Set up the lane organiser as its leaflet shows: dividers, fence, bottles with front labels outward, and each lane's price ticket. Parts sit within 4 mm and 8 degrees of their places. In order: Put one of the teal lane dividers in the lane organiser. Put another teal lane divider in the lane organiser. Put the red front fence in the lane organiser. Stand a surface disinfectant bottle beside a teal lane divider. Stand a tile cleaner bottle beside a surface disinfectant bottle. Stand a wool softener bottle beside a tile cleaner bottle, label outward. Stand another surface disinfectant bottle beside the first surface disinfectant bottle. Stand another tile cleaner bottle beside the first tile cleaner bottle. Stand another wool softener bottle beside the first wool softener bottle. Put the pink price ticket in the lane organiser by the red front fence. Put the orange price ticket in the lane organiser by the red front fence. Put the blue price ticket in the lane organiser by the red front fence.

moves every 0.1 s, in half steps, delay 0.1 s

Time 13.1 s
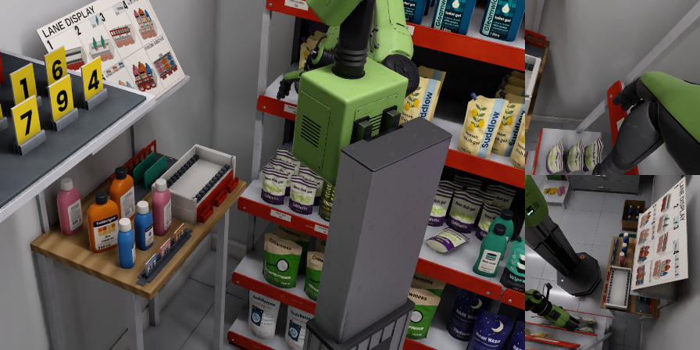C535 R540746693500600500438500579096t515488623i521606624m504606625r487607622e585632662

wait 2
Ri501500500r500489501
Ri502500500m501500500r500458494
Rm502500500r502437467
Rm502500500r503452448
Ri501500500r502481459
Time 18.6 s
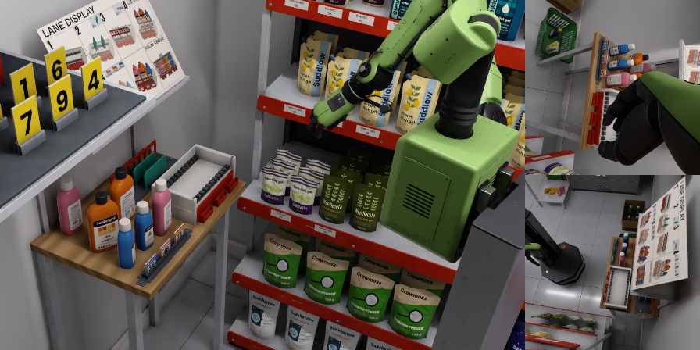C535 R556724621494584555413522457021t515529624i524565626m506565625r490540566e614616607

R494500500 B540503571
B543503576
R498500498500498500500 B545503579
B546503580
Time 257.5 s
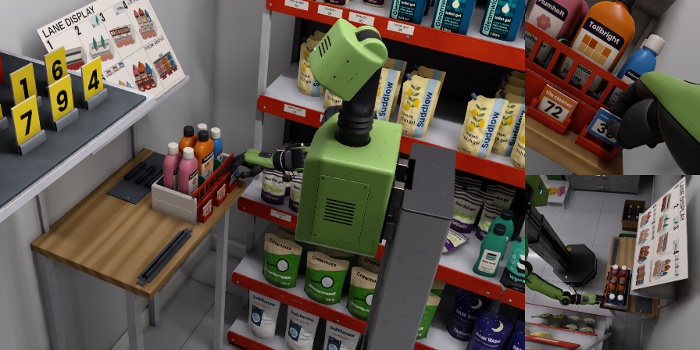C535 R502804673449585512421448532000t519558617i522570627m504569625r490538559e587734620

R498514500502502502500
R498512500502502502500
R498508500
R500504500502500500500
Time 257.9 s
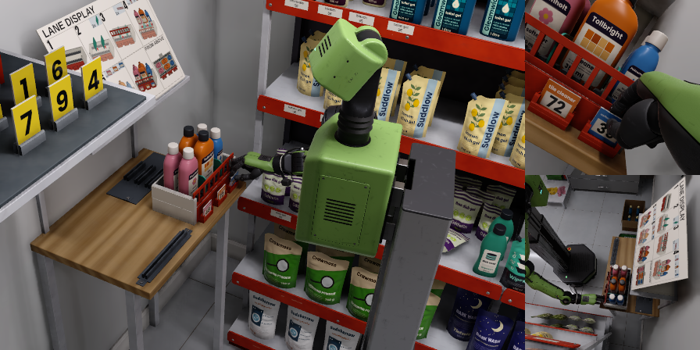C535 R502806673448584514422446532000t519558617i522570627m504570625r490538559e586736618

hold
Rt500500499m501498500
Rt497489505i499503500
Rt496483507i498503499m501497499
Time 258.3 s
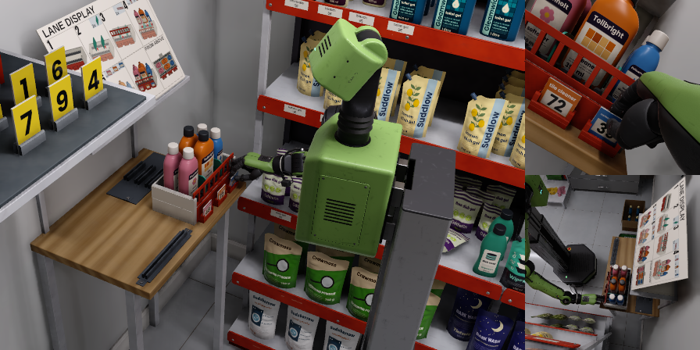C535 R502806673448584514422446532000t519557617i522570627m504569626r490538559e585737618

Rt496483506i498503499
Rt498490503i499503499m499497499
R500500498t500499501i501502499
Rt501503500i502502499m498497499
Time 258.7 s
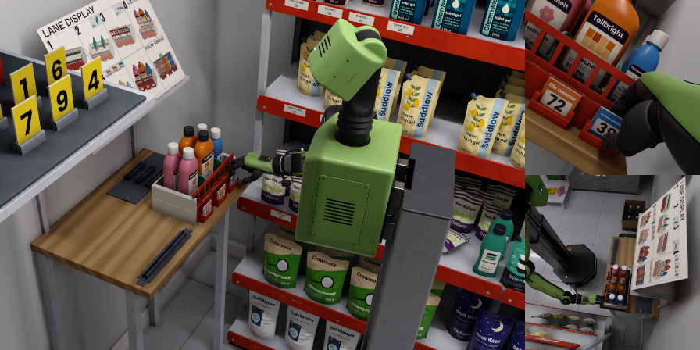C535 R502807673448584514422446532017t515539624i520573626m504569625r490538559e585737618

Ri503501499m499496499
Ri502499499
Ri501498500m501496499
Ri499498501m502497500
Ri499499501m502497499
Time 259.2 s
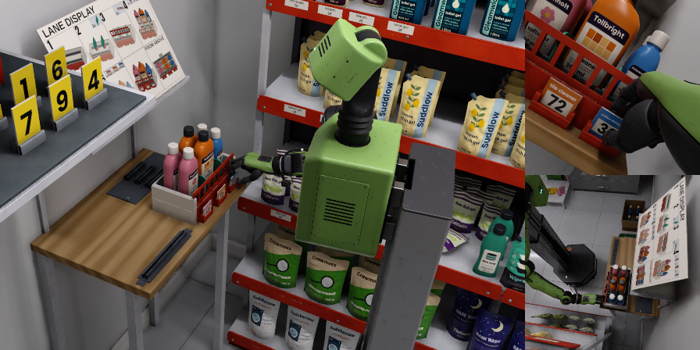C535 R502807673448584514422446532013t516543624i523573625m503568625r490538559e585737618

Ri499500500m502497499
hold
R500498498m500497498
R502486498498496500500m499497498
R504470498496492498500m498497498
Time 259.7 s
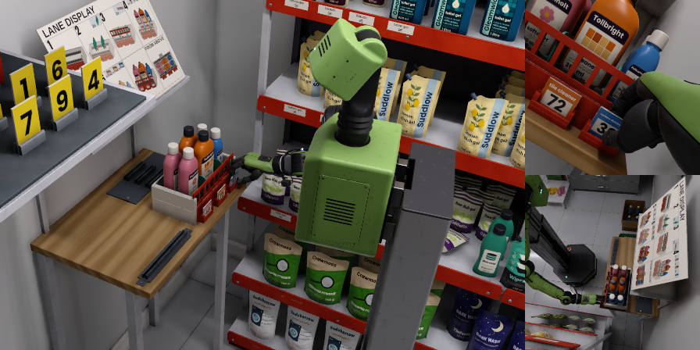C535 R502806673448584514422446532013t516543624i521572625m505569625r490538559e586737618

R508462498496490498500m498497499
R512462498494488496500
R518472495494488496500m500497500
R518482491494490498500t500499500m501500501
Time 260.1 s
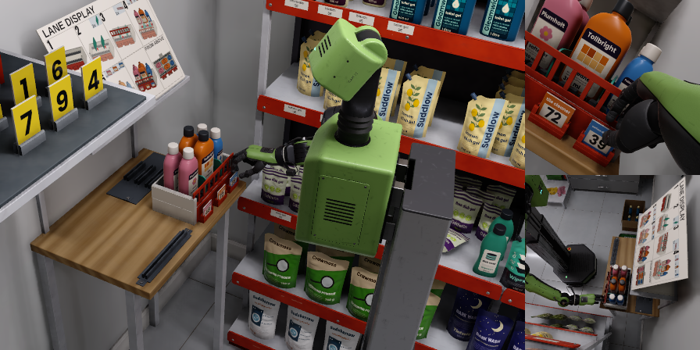C535 R504799672449586507418449527012t516543624i521572625m503566624r490538559e589730622

R512494492496494498500t499498500m501502501
Rt499497500
hold
Rm500501500
